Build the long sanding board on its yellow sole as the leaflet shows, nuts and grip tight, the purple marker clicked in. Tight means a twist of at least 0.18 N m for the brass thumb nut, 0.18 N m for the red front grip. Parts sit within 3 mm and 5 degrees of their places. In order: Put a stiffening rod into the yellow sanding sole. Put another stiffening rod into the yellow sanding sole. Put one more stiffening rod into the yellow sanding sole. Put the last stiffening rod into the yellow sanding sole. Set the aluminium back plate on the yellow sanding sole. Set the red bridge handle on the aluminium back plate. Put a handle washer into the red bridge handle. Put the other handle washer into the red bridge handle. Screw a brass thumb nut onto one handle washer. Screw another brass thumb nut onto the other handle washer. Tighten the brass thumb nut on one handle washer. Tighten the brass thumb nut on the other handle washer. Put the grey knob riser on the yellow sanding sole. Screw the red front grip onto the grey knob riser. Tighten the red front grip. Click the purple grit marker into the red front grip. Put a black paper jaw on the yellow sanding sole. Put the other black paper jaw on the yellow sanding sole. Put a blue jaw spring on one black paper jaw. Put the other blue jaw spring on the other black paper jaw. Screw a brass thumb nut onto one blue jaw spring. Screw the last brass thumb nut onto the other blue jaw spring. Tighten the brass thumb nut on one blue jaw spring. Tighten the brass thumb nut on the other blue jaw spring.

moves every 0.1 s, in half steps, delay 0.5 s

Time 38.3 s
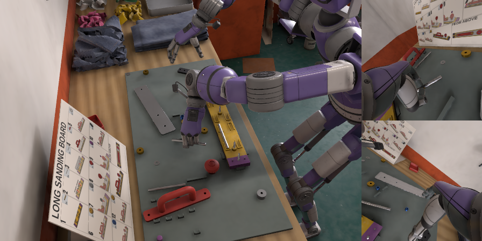C545 R493692531500600501402500481096t515488623i521606624m504606625r487607622e558640600 L492721443499600493522507597000t518465606i519445608m506455563r490457556e545646419

L538482570502548501500
L537482568502552501500e501470507
L534482564502552501500
L534484564502554501500
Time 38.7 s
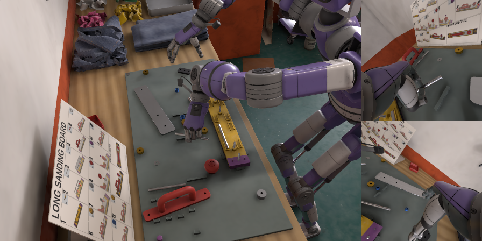C545 R492691531500600500402500481096t515488623i521606624m504606625r487607622e558639600 L496720450498600493530507595000t518465606i519445608m506455562r489457556e544644421

L534488561502556501500
L532494561502558501500e502486501
L531502558502556501500e502486501
L526516549502548501500
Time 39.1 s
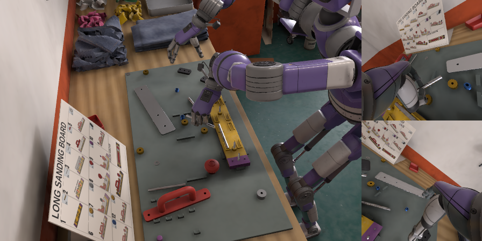C545 R493692531500600501402500481096t515488623i521606624m504606625r487607622e558639600 L504716465495600495560507580000t518465606i519445608m506455562r489457556e544639423

L522526539502540501500e497524497
L513534524503524499500e496546489
L505532509
L500520500
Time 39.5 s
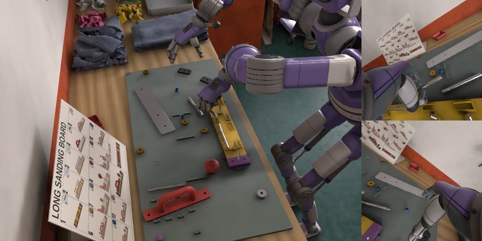C545 R493692531500600501402500481096t515488623i521606624m504606625r487607622e558639600 L511714479493600499587507549000t518465606i519445608m506455562r489457556e544635424

hold
hold
hold
L500506500502502501500
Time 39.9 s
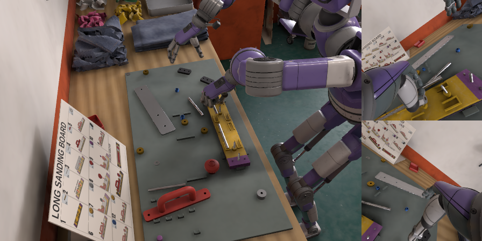C545 R493692531500600500402500481096t515488623i521606624m504606625r487607622e558640600 L515719487493600501597507523000t518465606i519445608m506455562r489457556e544640424

L502512501e501524494
L502518501502500501500e501534489
L500520500e501532494
L500516500e501524498
L500510500e501512498
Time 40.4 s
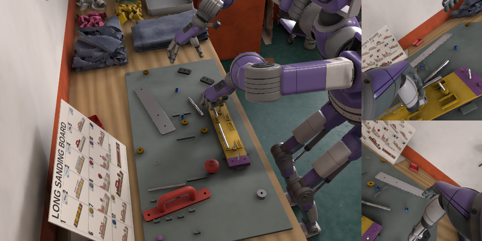C545 R493691531500600501402500481096t515488623i521606624m504606625r487607622e558640600 L515721487493600502597507523000t518465606i519445608m506455562r489457556e544642424

L500506500
hold
L500500500
hold
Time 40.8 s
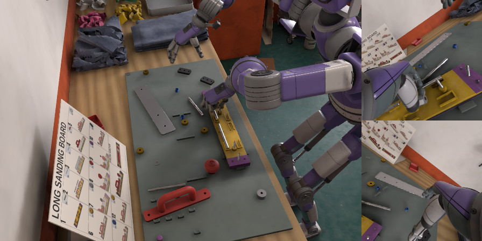C545 R493692531500600501402500481096t515488623i521606624m504606625r487607622e558640600 L515725487492600503597507522000t518465606i519445608m506455562r489457556e544648422

hold
Ri499500500m500493500r500498500
Ri497500500m500467494r500480501
Ri495500500m501444473r501448487
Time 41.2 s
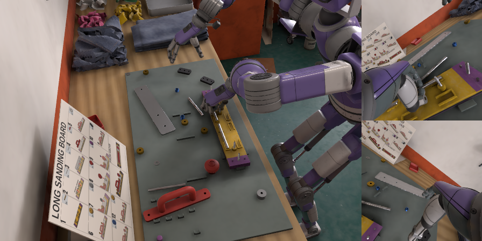C545 R493692531500600501402500481096t515488623i521606624m504606625r487607622e558639600 L515726487492600503597507522000t518465606i519445608m506455562r489457556e544650422

Ri495500500m502448457r502437457
Rm502470460r502456447
Rm501491477r502484459
Rm501497491r501498485
Rm500500494r500500494
Lt501497499i501505496
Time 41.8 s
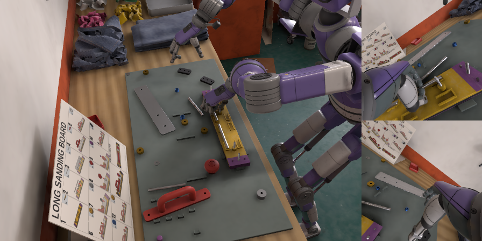C545 R493692531500600501402500481080t515488623i517605624m505561611r488570617e558639600 L515726487492600503597507522000t518465606i519445608m506455562r489457556e544650422

hold
Ri500498501
R502500490500494500500t500506502i500488502 Lt500498500i500502499
R505502478500488500500t500511501i500483499 Lt499500500i500500501
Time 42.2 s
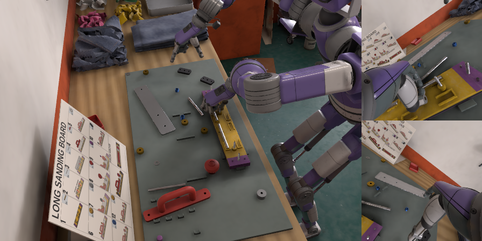C545 R493691531500600501402500481072t515488623i515605624m506543578r490539569e558639600 L515726487492600503597507522000t518465606i519445608m506455562r489457556e544650422

R510504463500470500500t500511501i500486497 Lt500501500i500499501
R514508454500448500500t500511500i500495498 Lt500502500i500498500
R516512450501432498500t500508496i500498497e494496495 Lt500502499i500497499
R516514450501420498500t500504499e485498489 Lt500503500i499496499
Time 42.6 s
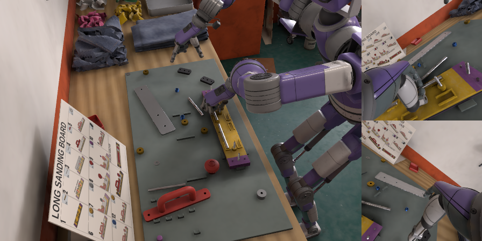C545 R493691531500600501402500481072t515488623i515605624m506544574r490540566e558639600 L515726487492600503597507522000t518465606i519445608m506455562r489457556e544650422

R513514451498414499500t500504497i500499500e481498485 L500490500t500504500i499493500m500501505r500502504
R512518455498412499500t500505502i500495500m500500499r500500499 L500472500t500502500m500501506r501503506
R512522459498414499500t500500499i500501500m500499500r501500500 L498448490m500500506r501503507
R512526459498412499500t500501501i500498500 L495422478m500500506r500501506e511444466
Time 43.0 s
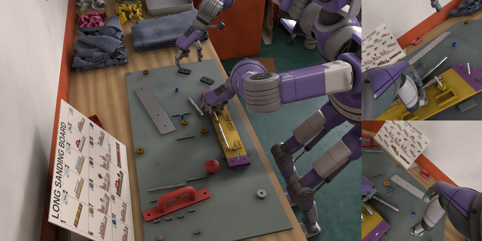C545 R495693523500600501411500455050t515501624i515589623m506544574r490540566e556640598 L515726487492600503597507522002t518467607i519444608m506455562r489457556e544649422

R510532458498412499500t500506500i500495499m500500498r500501498 L487410457499502497500m500500505r500500504e521432448
R511538461500414500500t500500498i500501500m500501500r499500500 L479412435497502497500m500501505r500499503e532434429
R510548463500418500500t499499497r500500501 L473424415498502495500e544448417
R509556467497426501500i500505500m500500501 L469436400498500495500r500500501e553458412
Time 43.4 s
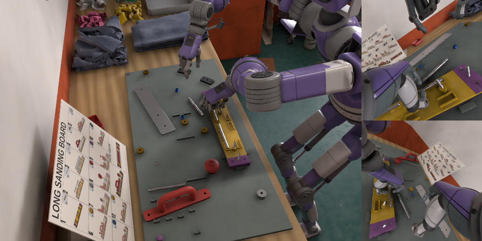C545 R498696513500600501453501412042t515507623i515585622m506544574r490540566e552639595 L515722487492600503597507522009t518470606i518437608m506456567r490460560e544648421

R506562477498446499500t499498499 L468454393498500495500e558476412
R505558489500470500500 L467464390498502495500e562484416
R502540496 L467474388e561494429
L465478383497500497500e561500433
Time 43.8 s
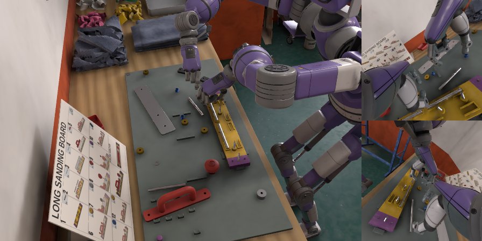C545 R501703505500600501514501401039t516510622i515584621m506544573r490540565e542644586 L512704477493600502598506521008t518470606i518436608m506456573r490460565e548636411

R500502500 L466482386497500497500e556504444
L466490388e553506452
L469496400499500497500e543508463
L477496421
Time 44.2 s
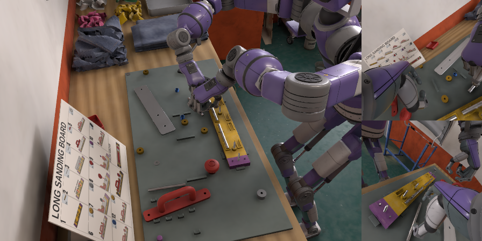C545 R502716501501600500546500411044t515507620i515587621m506544574r490540566e534650575 L506695454497600501598502520008t518470606i518436608m506457574r490460566e560629393

R499500502500498500500 L486500449
hold
R500500500500500500500
hold
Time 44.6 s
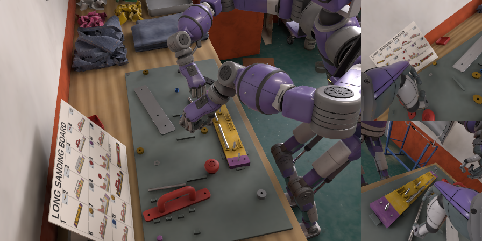C545 R502717501500600500545500411044t515507620i515587621m506544574r490540566e534652575 L499692430499600500598501520008t518470606i518436608m506457574r490460566e573630381

L500500500
hold
R500504500
R501518498
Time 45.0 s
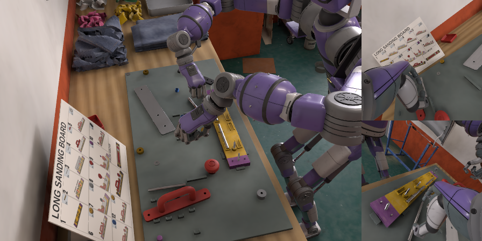C545 R502717501500600500546500411044t515507620i515587621m506544574r490540566e534652575 L496692422500600500598500520008t518470606i518436608m506457574r490460566e577632377

R502534496
R501538498
R500534500
R500524500
R500516500
